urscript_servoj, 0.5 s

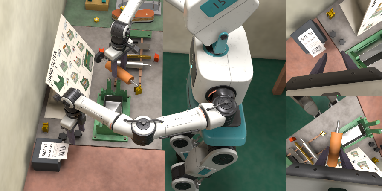R joints 112 26 -105 98 -71 83 -70, 448 -94 196, 0 -1 -100, 66 75 -1, 43. L joints 89 22 -91 53 -89 89 5, 611 197 112, -1 0 -100, -45 -89 0, 61. Torso joints 357. Base. Camera 407 1136 1616, -4 -61 -79, -100 -1 5
servoj([1.9578, 0.4577, -1.8305, 1.7106, -1.2455, 1.4562, -1.2294]) # right
rq_move(169) # right
servoj([1.5605, 0.3772, -1.5893, 0.9239, -1.5599, 1.5499, 0.0794]) # left
rq_move(133) # left
set_torso([0.357])
set_base([0.000, 0.000, 0.0000])

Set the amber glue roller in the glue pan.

servoj([1.9803, 0.1326, -1.8560, 1.3995, -1.1290, 1.4374, -0.4996]) # right
rq_move(189) # right
servoj([1.5652, 0.4278, -1.5912, 0.8779, -1.5623, 1.5535, 0.1821]) # left
set_base([0.000, 0.000, 0.0001])
